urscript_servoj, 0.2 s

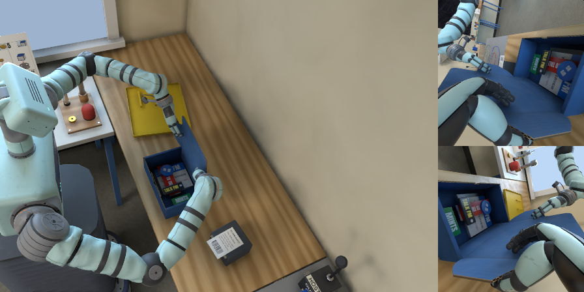R joints 58 35 -36 85 105 -81 -50, 559 -57 202, 44 14 -89, -30 95 0, 46, tips 12 11 104, 18 67 105, 4 71 105. L joints 49 65 -41 103 109 -62 -47, 523 207 204, 47 -1 -88, 4 100 0, 54, tips 11 -6 104, 17 -72 106, 4 -72 105. Torso joints 280. Base. Camera 258 -706 1376, 27 54 -80, 95 -30 12
servoj([1.0102, 0.6064, -0.6349, 1.4792, 1.8363, -1.4101, -0.8761]) # right
rq_move(110) # right
set_thumb([0.012, 0.011, 0.104]) # right
set_index([0.018, 0.067, 0.105]) # right
set_middle([0.004, 0.071, 0.105]) # right
servoj([0.8500, 1.1336, -0.7083, 1.8034, 1.8960, -1.0786, -0.8209]) # left
rq_move(86) # left
set_thumb([0.011, -0.006, 0.104]) # left
set_index([0.017, -0.072, 0.106]) # left
set_middle([0.004, -0.072, 0.105]) # left
set_torso([0.280])
set_base([0.000, 0.000, 0.0000])

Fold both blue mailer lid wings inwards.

servoj([0.9850, 0.6263, -0.6569, 1.5799, 1.6849, -1.3344, -0.6975]) # right
rq_move(159) # right
set_thumb([0.014, 0.020, 0.104]) # right
set_index([0.018, 0.061, 0.105]) # right
set_middle([0.003, 0.064, 0.105]) # right
servoj([0.8490, 1.1551, -0.7361, 1.8817, 1.7189, -1.0147, -0.5930]) # left
rq_move(112) # left
set_thumb([0.013, -0.015, 0.104]) # left
set_index([0.017, -0.069, 0.106]) # left
set_middle([0.003, -0.070, 0.105]) # left
set_base([0.000, 0.000, 0.0001])
